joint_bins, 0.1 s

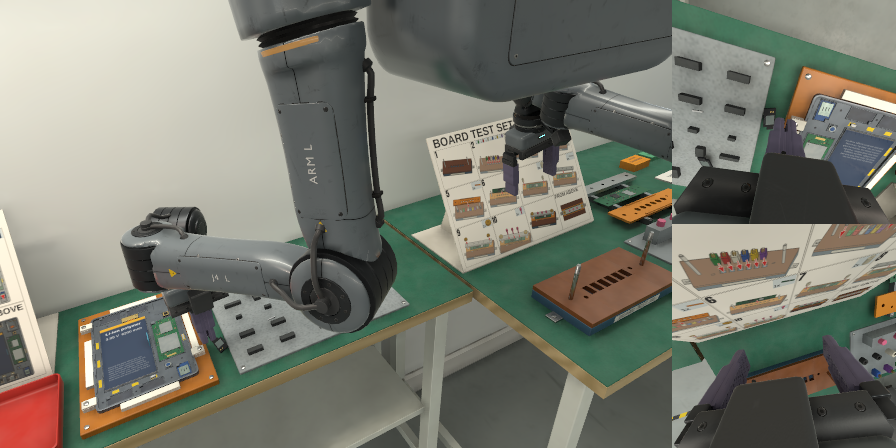R joints -35 10 8 135 3 -100 -1, 238 -351 175, 1 -20 -98, -4 -98 20, 94. L joints -12 -6 38 102 -71 -87 -143, 279 362 48, 0 0 -100, -8 100 0, 2. Torso joints 597. Base. Camera -362 405 587, 78 -38 -49, -46 -89 -6

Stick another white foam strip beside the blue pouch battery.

128 128 128 128 128 128 128 255 138 132 143 118 122 126 115 14 128 128 128 128
